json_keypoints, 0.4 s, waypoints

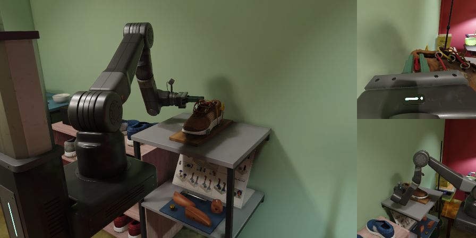R 690 15 925, 41 -91 0, -91 -41 0, 16. Base. Camera -422 -623 1253, 78 54 -32, 57 -82 -3
{"arm": {"points": [641.6, 124.4, 924.7, 706.8, 22.0, 925.0, 674.0, 7.5, 925.0]}, "base": [0.0, 0.0, 0.000]}

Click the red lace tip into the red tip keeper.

{"arm": {"points": [626.2, 158.5, 927.6, 691.3, 56.1, 928.0, 658.5, 41.5, 928.0]}, "base": [-0.1, -0.1, 0.000]}
